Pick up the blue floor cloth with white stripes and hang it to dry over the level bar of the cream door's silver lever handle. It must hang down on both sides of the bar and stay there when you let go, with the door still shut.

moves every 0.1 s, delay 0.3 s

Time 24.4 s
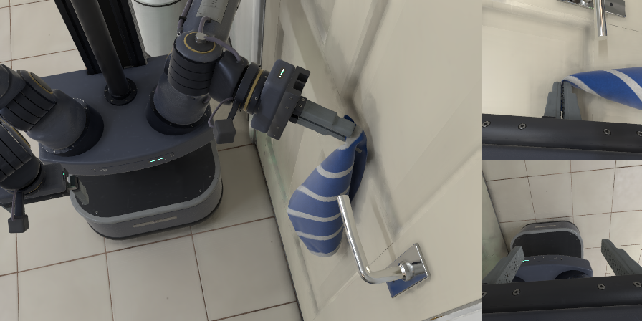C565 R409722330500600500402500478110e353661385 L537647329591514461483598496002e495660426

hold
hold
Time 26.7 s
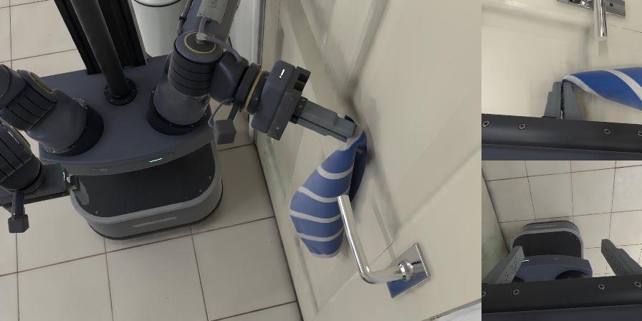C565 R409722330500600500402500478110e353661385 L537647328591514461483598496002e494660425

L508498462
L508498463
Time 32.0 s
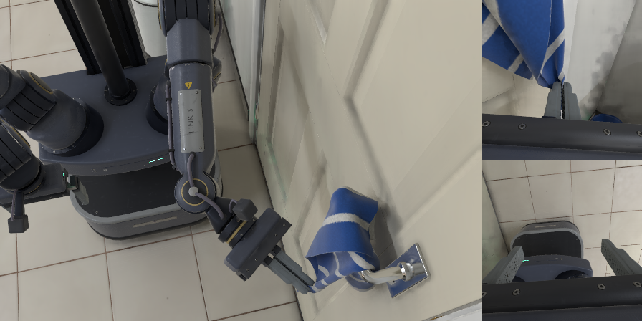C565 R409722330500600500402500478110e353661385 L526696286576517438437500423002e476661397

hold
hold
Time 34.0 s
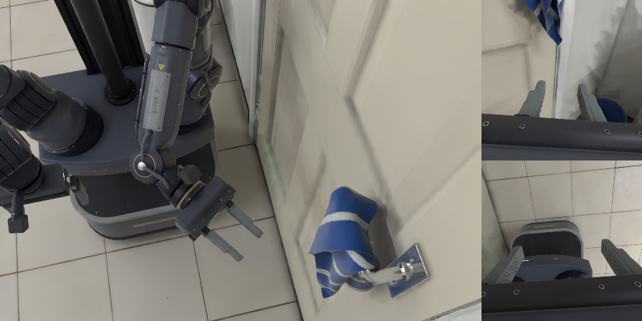C565 R409722330500600500402500478110e353661385 L504711307576517437437500423045e474658408

hold
hold
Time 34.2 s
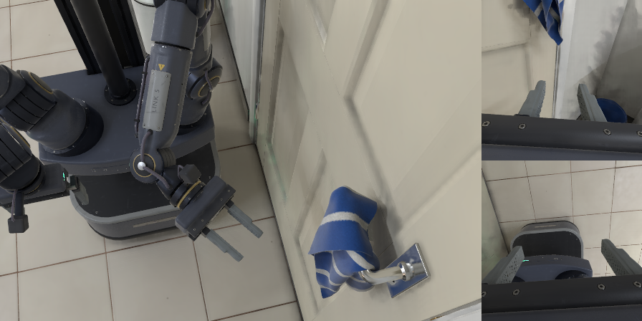C565 R409722330500600500402500478110e353661385 L504711307576517437437500423045e474658408

hold
hold
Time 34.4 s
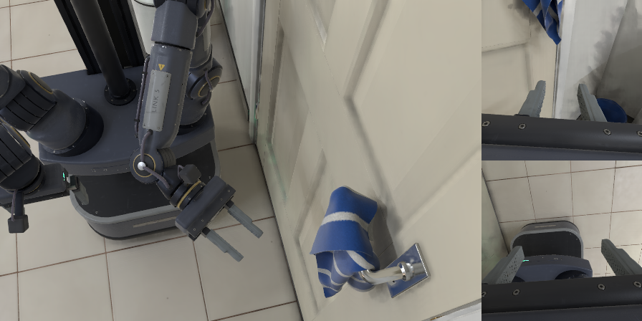C565 R409722330500600500402500478110e353661385 L504711307576517437437500423045e474658408

hold
hold
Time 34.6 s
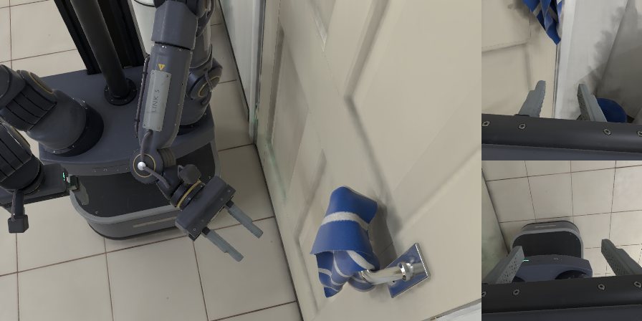C565 R409722330500600500402500478110e353661385 L504711307576517437437500423045e474658408

hold
hold
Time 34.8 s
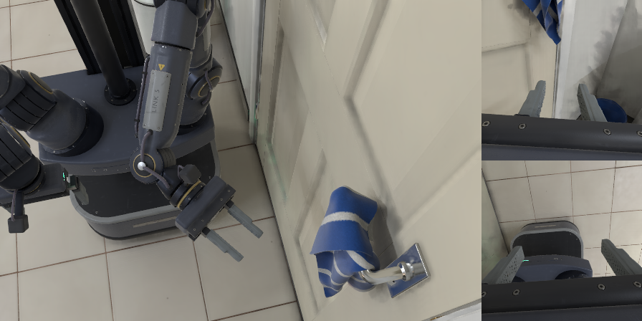C565 R409722330500600500402500478110e353661385 L504711307576517437437500423045e474658408

hold
hold
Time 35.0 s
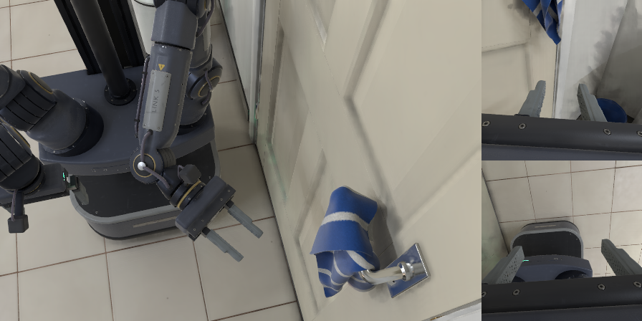C565 R409722330500600500402500478110e353661385 L504711307576517437437500423045e474658408

hold
hold
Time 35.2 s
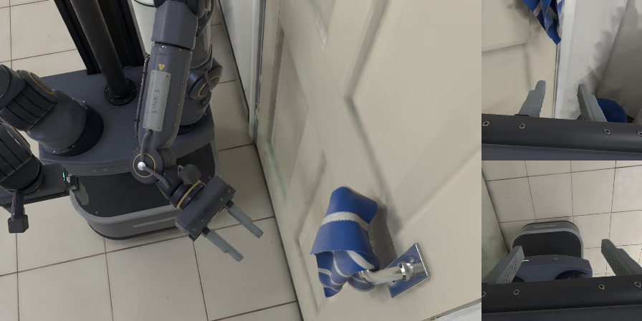C565 R409722330500600500402500478110e353661385 L504711307576517437437500423045e474658408

done
